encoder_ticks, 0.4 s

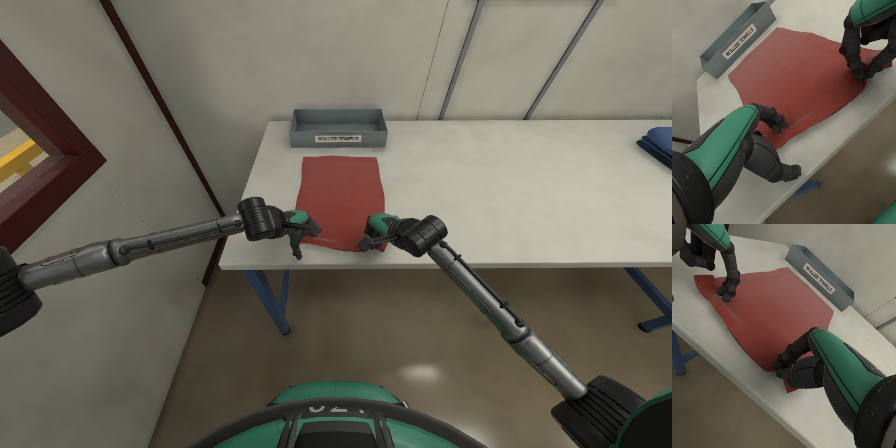R joints 14 28 -31 111 17 -62 27, 478 -95 817, 6 12 -99, 96 25 9, 0, tips 14 43 124, 23 52 126, 5 57 124, -10 43 56, -22 42 51. L joints 60 47 -82 107 36 -54 59, 477 84 821, -6 -9 -99, -97 26 4, 63, tips 15 -8 125, 24 -86 125, 6 -85 125, -10 -40 66, -21 -39 59. Torso joints 290. Base. Head 0 46. Camera 113 0 1340, 64 0 -77, 0 -100 0
2209,2367,1692,3306,2242,1348,2352,0,14,43,124,23,52,126,5,57,124,-10,43,56,-22,42,51,2728,2577,1111,3267,2456,1432,2723,63,15,-8,125,24,-86,125,6,-85,125,-10,-40,66,-21,-39,59,290,0,0,2048,2047,2569

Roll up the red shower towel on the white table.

2192,2375,1694,3332,2236,1339,2361,0,22,85,97,18,29,114,5,38,114,-10,43,56,-22,42,51,2718,2586,1109,3285,2445,1426,2734,64,15,-8,125,24,-86,125,6,-88,126,-10,-41,66,-21,-39,59,290,0,0,2048,2048,2569
